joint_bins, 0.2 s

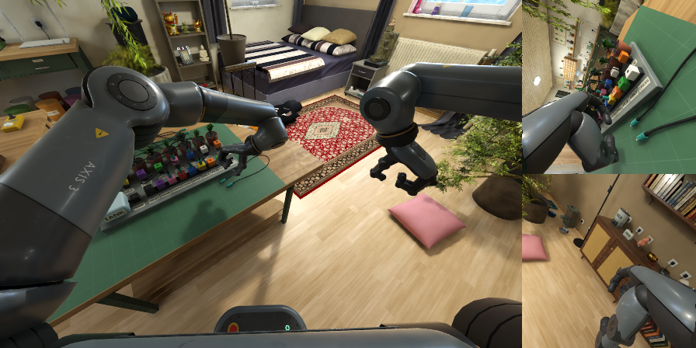R joints 111 92 -108 114 -83 115 -20, 391 -338 193, 0 -1 -100, -57 -82 1, 28, tips 17 16 107, 27 77 109, 6 44 74, -13 41 66. L joints 106 21 -116 62 -89 105 -82, 555 107 80, -36 42 -83, -57 -81 -15, 8, tips 18 -29 107, 25 -63 109, 6 -44 74, -13 -40 67. Torso joints 514. Base. Head -1 47. Camera 129 -2 528, 68 -2 -74, -3 -100 0

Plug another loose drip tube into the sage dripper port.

128 128 128 128 128 128 128 75 128 128 128 128 128 128 128 128 128 128 128 128 126 127 128 129 127 126 130 21 128 128 128 128 128 128 128 128 128 128 128 128 128 128 128 128 128 128
